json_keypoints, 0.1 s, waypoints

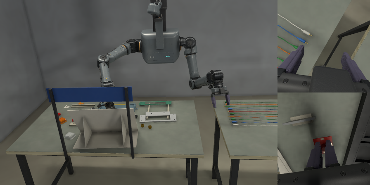R 562 -363 16, 0 0 -100, -100 0 0, 13. L 553 434 150, 39 15 -91, 34 -94 0, 94. Base. Camera 2129 104 958, -90 -14 -40, -12 99 -7
{"right": {"points": [562.6, -362.9, 135.8, 578.6, -362.9, 15.8, 545.8, -363.0, 15.9]}, "left": {"points": [505.9, 416.9, 258.7, 572.8, 380.9, 149.7, 533.5, 487.9, 149.9]}, "base": [0.0, 0.0, 0.000]}

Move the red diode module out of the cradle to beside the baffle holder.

{"right": {"points": [562.1, -362.8, 134.7, 585.7, -362.8, 14.8, 539.0, -363.1, 14.7]}, "left": {"points": [506.9, 417.1, 259.8, 572.8, 381.1, 150.2, 534.0, 488.3, 150.9]}}
